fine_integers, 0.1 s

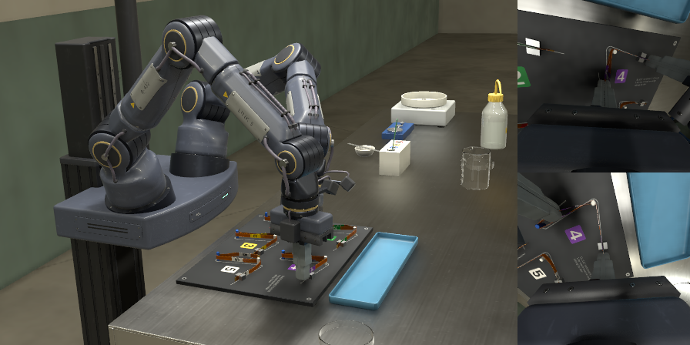R 542 -333 878, 0 1 -100, 97 -24 0, 0. L 496 -236 874, 0 -35 -94, 1 -94 35, 0. Base. Camera 1001 -1479 1454, -41 86 -29, 91 41 -4
54213,-33345,87774,-24702,-19312,-38,0,49606,-23624,87431,27829,79,-11,0,0,0,0

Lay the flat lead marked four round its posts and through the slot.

54234,-33614,87181,-24662,-19410,65,1,49784,-23597,87435,27855,107,65,0,7,-13,0
